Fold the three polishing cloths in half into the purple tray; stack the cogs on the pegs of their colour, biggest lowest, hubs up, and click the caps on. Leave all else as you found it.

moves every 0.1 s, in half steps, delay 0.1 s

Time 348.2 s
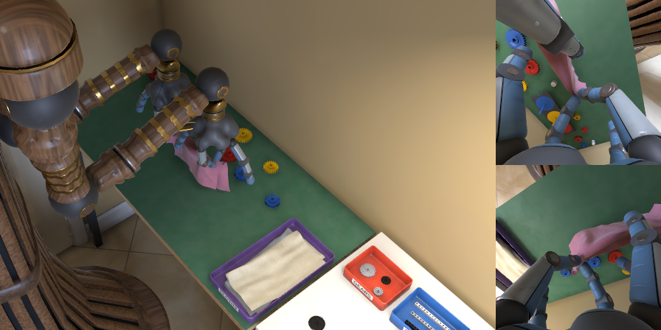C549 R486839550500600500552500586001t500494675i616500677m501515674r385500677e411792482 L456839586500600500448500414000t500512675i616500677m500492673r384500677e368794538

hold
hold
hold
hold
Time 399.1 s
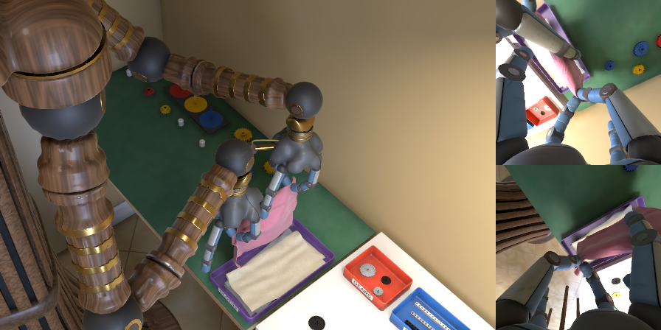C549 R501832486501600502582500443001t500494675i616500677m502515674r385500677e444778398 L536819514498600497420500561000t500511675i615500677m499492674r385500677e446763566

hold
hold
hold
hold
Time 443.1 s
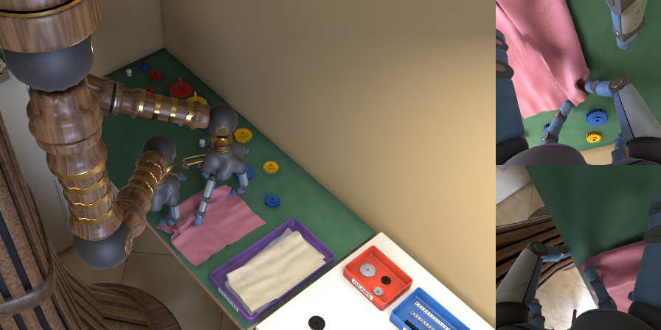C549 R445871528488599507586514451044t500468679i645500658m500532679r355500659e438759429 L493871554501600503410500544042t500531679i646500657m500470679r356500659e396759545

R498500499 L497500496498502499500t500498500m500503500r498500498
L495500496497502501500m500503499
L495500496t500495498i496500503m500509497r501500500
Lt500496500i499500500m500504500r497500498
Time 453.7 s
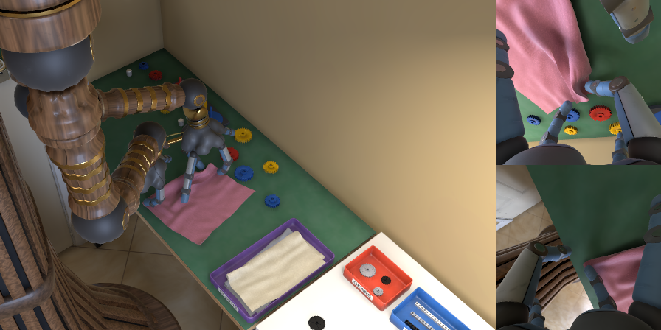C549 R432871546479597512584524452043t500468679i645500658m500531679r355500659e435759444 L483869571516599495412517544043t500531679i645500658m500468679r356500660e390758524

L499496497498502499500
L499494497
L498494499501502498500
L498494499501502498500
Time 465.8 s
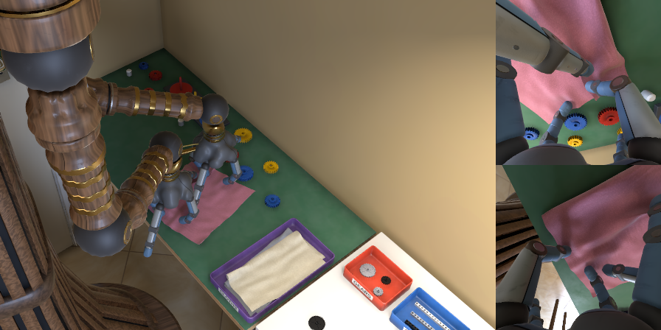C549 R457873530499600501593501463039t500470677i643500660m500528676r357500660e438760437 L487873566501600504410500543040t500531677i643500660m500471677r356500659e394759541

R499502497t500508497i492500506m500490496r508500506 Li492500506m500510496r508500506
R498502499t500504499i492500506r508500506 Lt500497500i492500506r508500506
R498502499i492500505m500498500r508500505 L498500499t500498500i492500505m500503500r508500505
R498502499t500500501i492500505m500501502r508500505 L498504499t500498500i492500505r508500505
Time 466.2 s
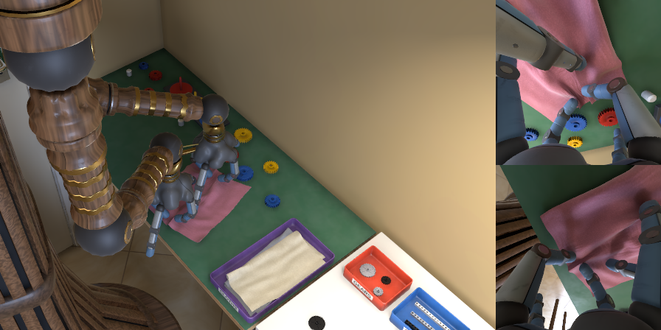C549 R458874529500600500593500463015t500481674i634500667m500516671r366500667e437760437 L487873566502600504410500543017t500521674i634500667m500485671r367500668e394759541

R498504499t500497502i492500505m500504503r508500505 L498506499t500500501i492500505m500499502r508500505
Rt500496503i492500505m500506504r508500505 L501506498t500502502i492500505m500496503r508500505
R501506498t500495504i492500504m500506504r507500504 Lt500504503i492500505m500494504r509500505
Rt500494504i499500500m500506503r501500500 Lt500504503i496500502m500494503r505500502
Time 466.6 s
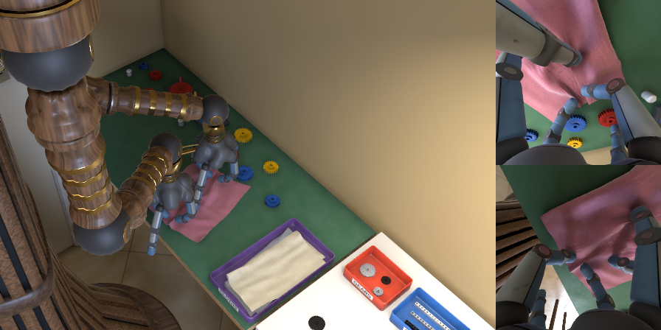C549 R457874530500600501593500463018t500481674i624500673m500519674r376500673e437759437 L487874566501600504410499543018t500521674i627500672m500483674r375500673e394759543

Ri506500497m500506503r494500497 L498504499t500504503i499500500m500494503r499500499
Ri509500495m500506503r491500495 Li502500499m500497502r495500497
R499506497t500493504i510500494r490500494 Lt500502502i501500499m500500501r496500498
Rt500494504i518500486m500506504r482500486 Lt500501502m500501500r498500499
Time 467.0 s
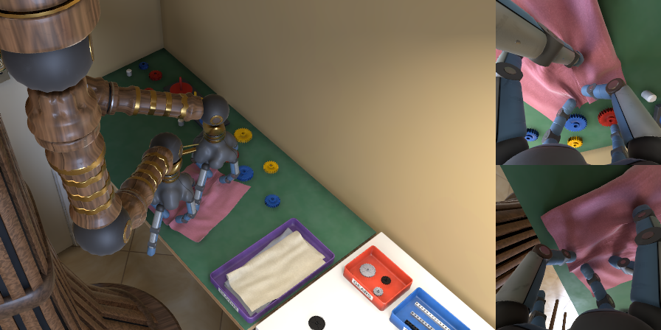C549 R458874530499600501593501463019t500481674i629500670m500519675r371500670e437759437 L487873566501600504410500543022t500521675i628500671m500480676r374500672e394759543

R499504497t500495503i515500489m500504502r485500489 Lt500497500i498500501m500507497r502500501
Rt500499501i505500496m500497499r495500496 L498504499t500494498i494500503m500511495r506500503
R499506497t500504499i494500505m500491496r508500506 Li492500504m500510495r507500504
Rt500505498m500490495r508500506 Lt500495498r507500504
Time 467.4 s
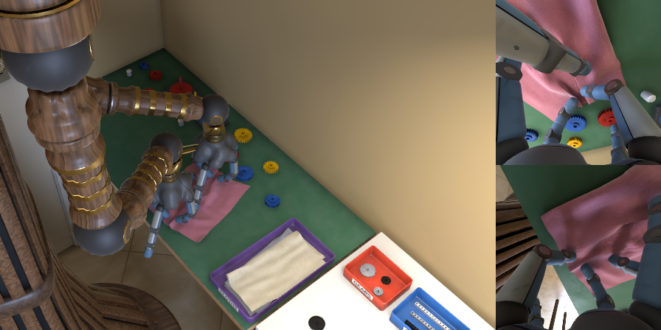C549 R457874530500600501593501463018t500481675i642500661m500519675r358500661e437759437 L487874566501600504410499543011t500518675i625500672m500487673r376500673e394759542

Ri492500506r508500506 Lt500496499i492500504m500504499r507500503
Rt500504499i492500505r508500505
R502504496i492500505m500498500r508500505 L499504497t500498500i492500504r507499503
Ri492500505r508500505 Lt500498499m500502499
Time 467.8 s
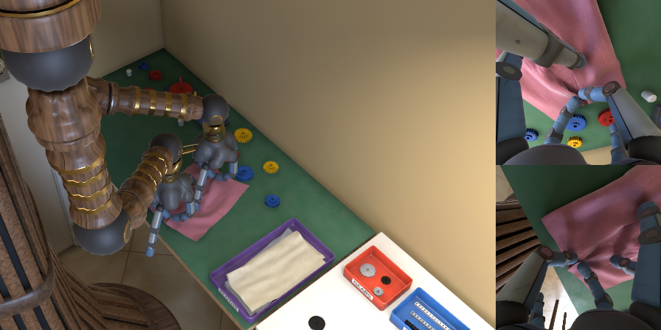C549 R457874530499600501593501463005t500485673i632500668m500510670r369500669e437759437 L487874567502600504410500543002t500514673i625501672m500492671r378501674e394759542

R502506496t500502499i492500505m500498500r508500505 Lt500498499m500503499
Rt500503499i492500505r509500505 Lt500498500i492499504
Ri491500504m500498500r508500504
Ri493500503r506500503 Lt500498500
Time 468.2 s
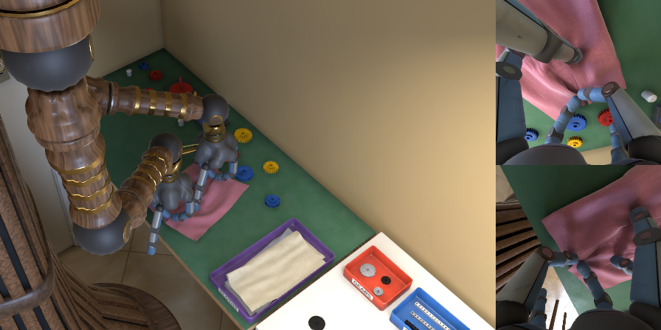C549 R457874530499600501593501463002t500487673i622500674m500509671r379500675e437759437 L487874567502600504410500543000t500512673i624501673m500494671r378501674e394759543

Rt500502500i495500502m500498500r504500502 Lt500499500m500501500
Rt500502500i496500502m500498499 Lt500501501m500498502
R501504494498500499500t500503500m500498499 Lt500503503m500496504
Rm500498499r501500500 Lt500504503i494499503m500494504r504499502
Rt500502500m500499500 Li498499501m500494504r500499500
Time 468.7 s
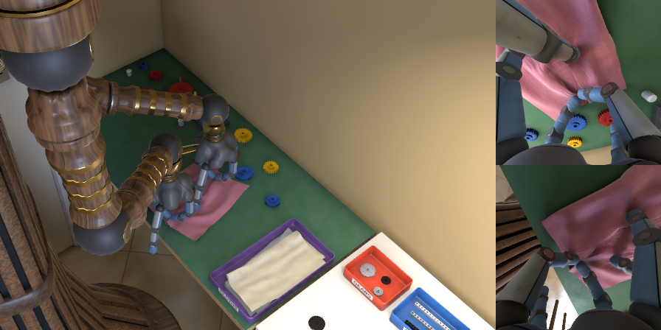C549 R457874530500600501593501463000t500488673i618500676m500507671r384500677e437759437 L487874566502600504410500543001t500512675i624501673m500492673r378501674e394759542

Rt500501500m500500501 Li502499499r495499498
Rt500499501m500502502 Lt500504503i506499497m500496503r492499496
Rt500498502m500504503 Li509499495r490500494
Rt500497503m500505504r499500500 Lt500505503i510499494m500495503r490500494
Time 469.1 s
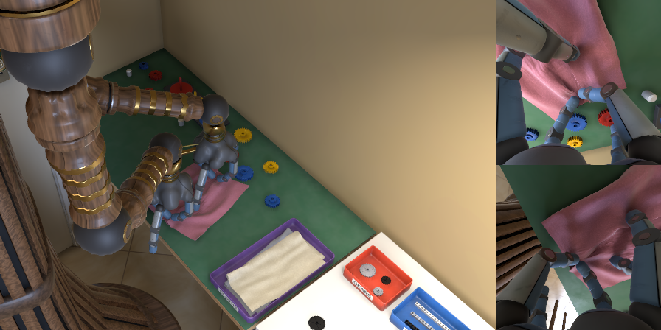C549 R457874530500600501593501463000t500489674i618500676m500508672r385500677e437759437 L487874566502600504410500543004t500513675i626501672m500489675r374500672e394759543

Rt500496503i502500499m500506503r496500498 L496506498i508500494r491500494
Rt500495503i507500497m500505503r492500496 Li507500495r493500495
Rt500495503i511500494m500506503r488500494 Li506500496r495500496
R500508496t500494504i512500493r487500493 Li505500496r496500497
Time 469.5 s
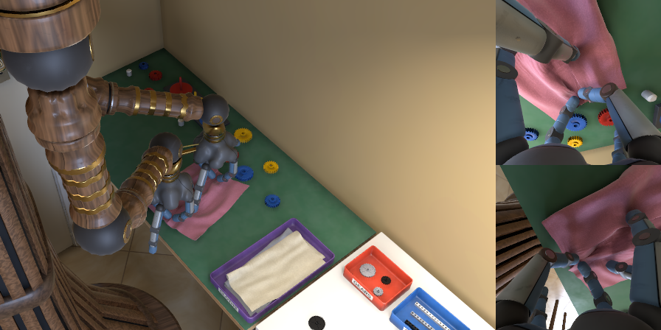C549 R457874530500600501593501463003t500489674i620500675m500511674r381500675e437759437 L487873566502600504410500543004t500513676i637500665m499489676r363500665e394759542

Ri511500493m500506504r488500493 Lr497500497
Ri510500494m500507504r491500494 Li502500498r497500498
Ri508500495r492500494
Rt500495503i506500495m500505503r494500495 Li507500494r498500499
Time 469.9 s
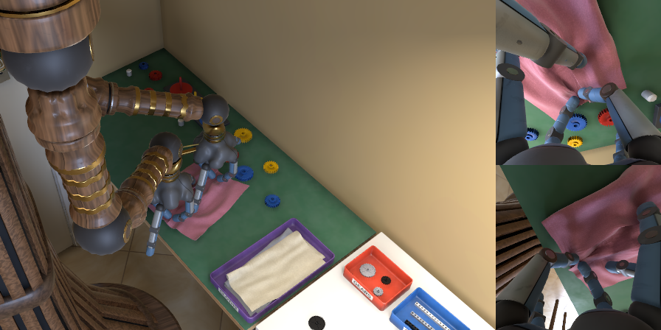C549 R457874530500600501593501463003t500489675i632500668m500511674r367500668e437759438 L487873566502600504410500543004t500513676i638500665m499489676r359500662e394759542

R500504496t500499501i501500499m500499500r498500498 L496502498r499500499
R500500496t500503499i495500503m500494497r506500504 L496498498t500504502m501497502
R500494496t500505498i492500506m500491495r508500506 L496492498t500499500i502500498m501503499r500500499
R500488496i492500505m500492495r508500505 L498488499t500495498i498500502m501510495r503500502
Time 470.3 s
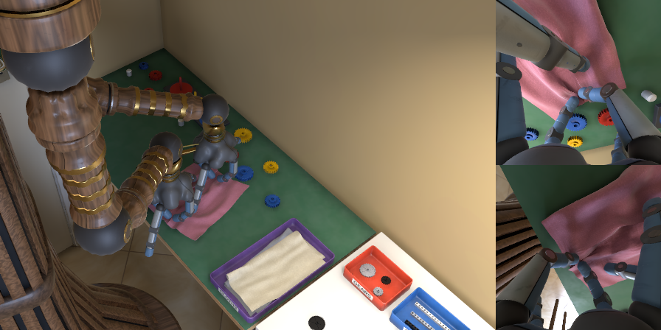C549 R457874530500600500593500463001t500489675i638500664m500510674r363500664e437760437 L487873566502600504410500543007t500514676i641500662m499487676r358500661e394759542

R499484497t500504498i492500505m500493496r508500505 L499486497t500491495i494500505m500513492r506500505
R497486496i492500505r508500505 L497486496i493500505m500510494r506500504
R498486499t500505498i492500505r508500505 L496486498i493500505r504500503
R497486501i491500505r509500505 L498486499t500496498i494500504r504500503
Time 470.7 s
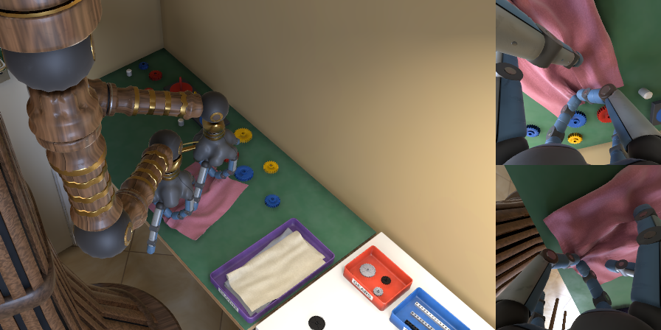C549 R458871529500600500593500463000t500490675i627500671m500507673r373500671e438760435 L487871566502600504410500543000t500509674i636500666m500495672r366500667e393759539

R498486499t500505497i493500504r508500504 L500488500i493500504r506500504
R500490500t500505497i494500503m500493496r506500503 L500492500t500507504i514500489m500491506r486500489
Lt500502501i513500490m500497502r486500489
Lt500505503i514500489m500492505r486500488
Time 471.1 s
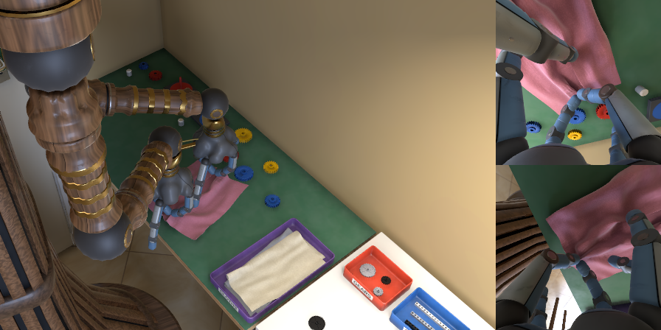C549 R458868529500600500593500463000t500491675i618500676m500507673r383500676e438760434 L487868567502600504410500543000t500511675i632500669m500494674r368500669e393759538

Ri498500500 Lt500501501m500498501r495500495
R498498499i499500500 L498498499t500498500i500500499m500503499r499500499
Rt500498499i505500497m500501499r495500497 Lt500502500i499500501m500499499
R498500499500502500500t500481503i516500491m500521505r483500491 Lt500513501i501500499m500486501r497500497
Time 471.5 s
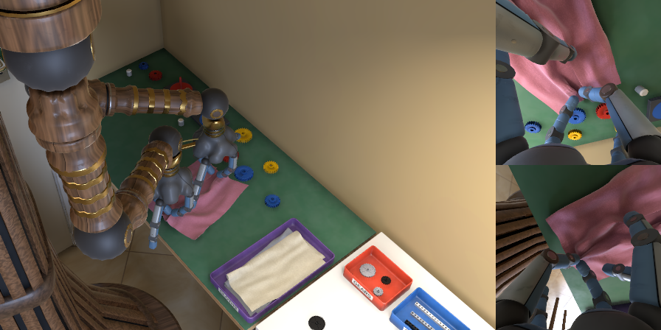C549 R458868530500600500593500463000t500490675i615500677m500507673r384500677e438760435 L487868567502600504410500543005t500514678i644500659m500489677r359500662e392759538

R500500500t500468504i526500484m500537506r478500486 L499498502500498500500t500521502m500474503r495500496
R500498500500502500500t500467503i519500488m500532505r480500486 Lt500519501i502500498m500476503
R497496501500502500500i513500491m500524502r485500488 L497498501t500512500
R497496501500502500500i508500493r492500494 L497496501
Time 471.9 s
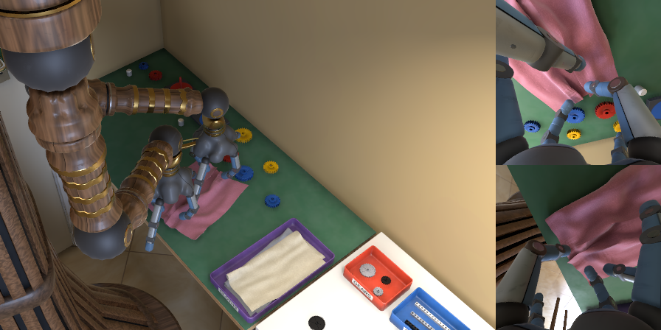C549 R458868530500600500592500462055t500461679i638500664m500536678r364500665e438760435 L487868567502600504409500542043t500532679i645500658m500469678r357500661e393759538

R500498500500502500500i506500495r496500497 Lt500502500r497500497
R500500500500502500500r498500498 L500498500500498500500
R498500499500502500500 L499500502
R498498499501504498500
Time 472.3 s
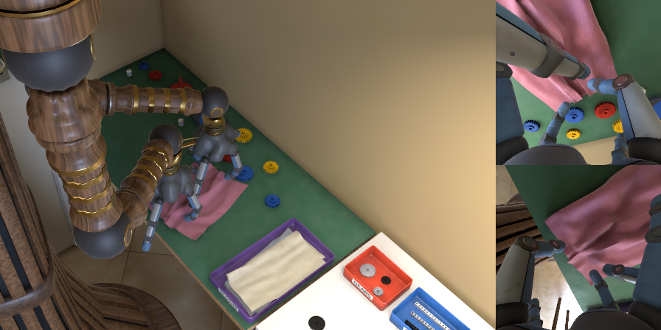C549 R458868530500600500592500460075t500453679i646500657m500547679r355500658e438760435 L487868567502600504409500542055t500538679i646500657m500463679r356500659e393759538

hold
R500500500500502500500 L497498501501498498500
R499500502
R497500501500502500500 L500500500
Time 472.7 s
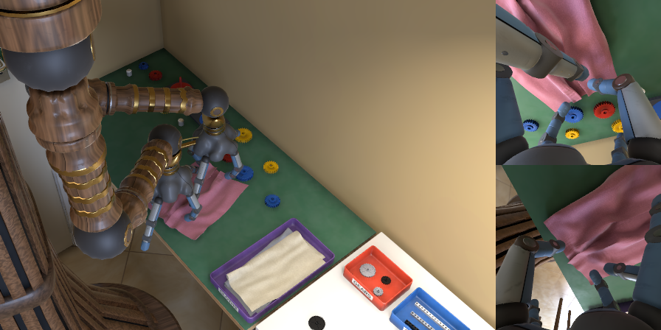C549 R458868530500600500591500458075t500453679i646500657m500548679r354500657e438760435 L487868568502600504409500541055t500538679i646500657m500463679r356500660e392759538

R498502499 L499502502
R500504500500502500500 L499504502500498500500
R500504500 L497504501
R498506499 L498504499
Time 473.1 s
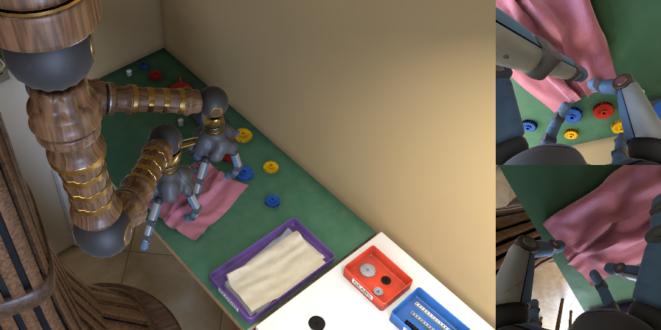C549 R458868531500600500590500457075t500453679i646500657m500548679r354500657e437759436 L487868568502600504408500540055t500538679i646500657m500463679r356500660e393759539

R498506499 L499506497
R499508497 L499506497
R499510497 L498508499
R499510497 L498510499
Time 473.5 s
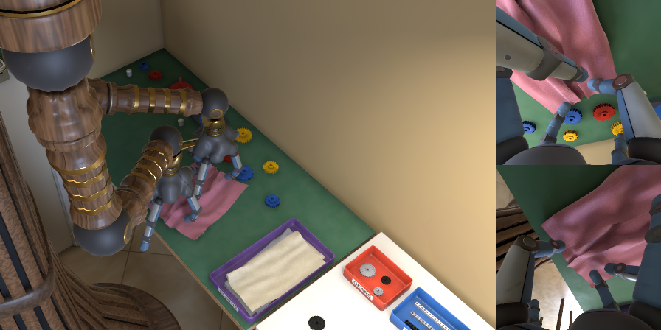C549 R458870531500600500590500457075t500453679i646500657m500548679r354500657e437759437 L487870568502600504408500540055t500538679i646500657m500463679r356500660e393759540

R498508499 L499508497
R498508499 L499506497
L498506499
R498502499
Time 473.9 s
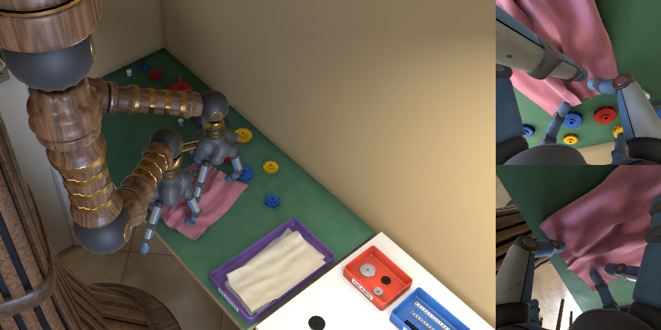C549 R458872531500600500590500457075t500452679i646500657m500548679r354500657e437759438 L487872568502600504408500540055t500538679i646500657m500463679r356500660e394759541

hold
hold
Lm500499500
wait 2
L497500501m499499500
hold
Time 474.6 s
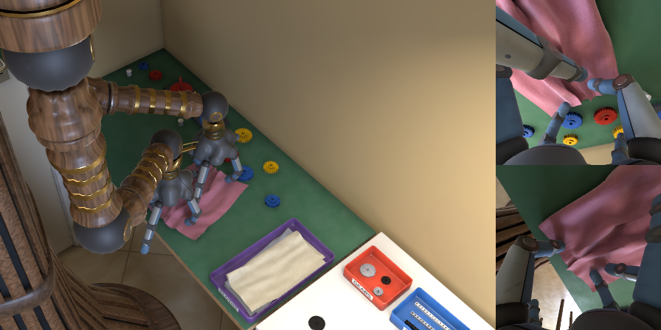C549 R458873531500600500590500457075t500453679i646500657m500548679r354500657e437759438 L487873568502600504408501540056t500538679i646500657m500462679r356500660e394759541

hold
hold
R500500500
R500502500 L498500499
R498504499 L498502499m498500500
